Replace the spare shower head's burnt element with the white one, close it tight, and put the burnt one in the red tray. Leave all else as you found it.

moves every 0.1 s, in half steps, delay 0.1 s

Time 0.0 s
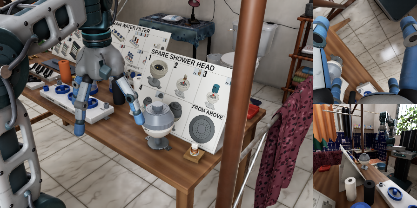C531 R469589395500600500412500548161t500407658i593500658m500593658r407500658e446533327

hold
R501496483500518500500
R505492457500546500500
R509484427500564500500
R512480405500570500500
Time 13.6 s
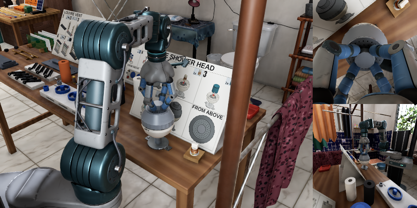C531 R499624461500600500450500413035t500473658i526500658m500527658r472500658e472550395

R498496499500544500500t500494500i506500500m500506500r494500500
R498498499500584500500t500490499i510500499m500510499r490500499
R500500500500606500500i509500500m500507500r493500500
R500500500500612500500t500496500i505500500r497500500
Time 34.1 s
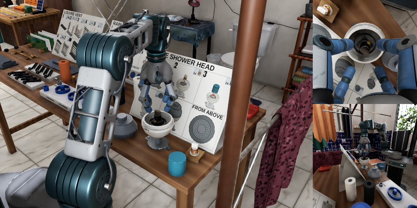C531 R499627461500600500424500565056t500463658i538500657m500538658r462500658e472557394

R500526500t500513500i488500500m500488500r513500500
R500512500t500513500i488500500m500488500r513500500
Rt500513500i488500500m500488500r513500500
Rt500506500i488500500m500488500r508500500
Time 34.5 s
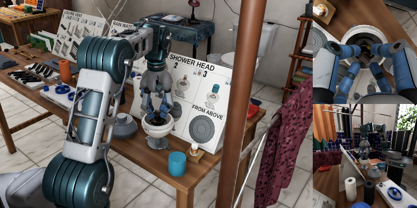C531 R499632461500600500424500565024t500480658i524500657m500523658r477500658e472558395

Rt500501499i495500500m500494500r506500500
Ri495500500m500499499r504500499
Rt500514493i487500493m500484491r515500492
Rt500524487i474500483m500471481r527500482
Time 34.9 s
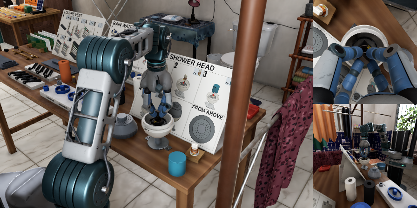C531 R499632461500600500424500565019t500481658i515500657m500519658r485500658e472558395

R500500500t500526485i473500480m500466478r530500479
R500498500t500523488i480500486m500470481r525500483
R500490500t500524486i478500484m500468479r527500481
R500478500t500525485i477500483m500466477r528500480
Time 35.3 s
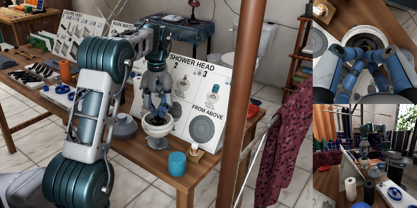C531 R499632461500600500424500565015t500483658i510500655m500518657r487500656e472558395

R500462500t500527484i475500481m500464475r530500478
R501452498i474500480m500463474r531500477
R515436497t500527483r532500476
R533426491t500528483i473500480m500462473
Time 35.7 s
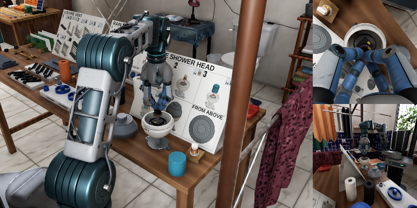C531 R500623461500600500424500565015t500484658i510500654m500518657r488500656e472557394

R558434484t500529481i471500477m500460470r534500473e526504503
R579450478t500531479i468500474m500457466r537500470e537512505
R587466474e539514509
R580476476e536512510
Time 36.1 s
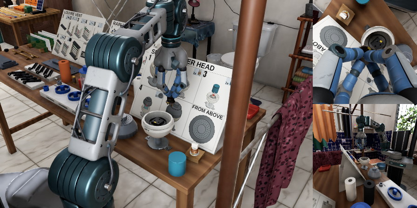C531 R515610456500600500424500565015t500484657i510500654m500518657r488500656e479557395

R562484482
R547488487
R526494493
hold
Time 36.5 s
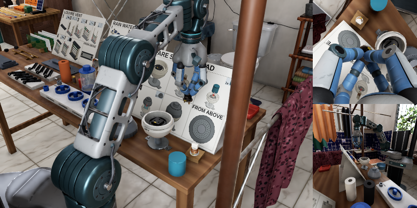C531 R525607454500600500424500565015t500484657i510500654m500518657r488500656e484559397

hold
Ri469499475
hold
R500492500e500492500
